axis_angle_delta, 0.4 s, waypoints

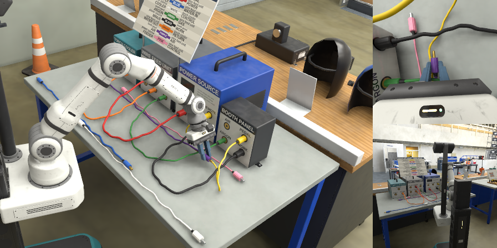R 661 -114 53, 18 -35 -92, -96 -27 -8, 18. Base. Camera 35 -1289 1162, 33 74 -59, 93 -36 7

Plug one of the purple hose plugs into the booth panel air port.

position: -0.4 -1.4 5.3; rotation: -0.33 0.94 0.02 3.3; gripper: 0.0
base: 0.0 0.0 0.0
